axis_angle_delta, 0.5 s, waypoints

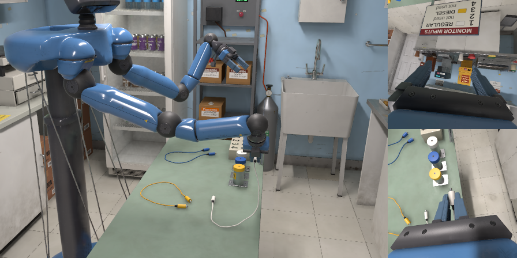R 736 -105 185, -1 58 -82, 100 2 0, 15. L 633 475 428, 77 -28 -57, 34 94 0, 94. Base. Camera 751 -1561 815, -17 93 -34, 98 18 1

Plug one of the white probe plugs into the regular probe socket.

right position: -7.6 2.2 -0.4; rotation: -0.29 -0.95 0.08 34.4; gripper: 0.0
left position: 0.0 0.0 0.0
base: 0.0 0.0 0.0
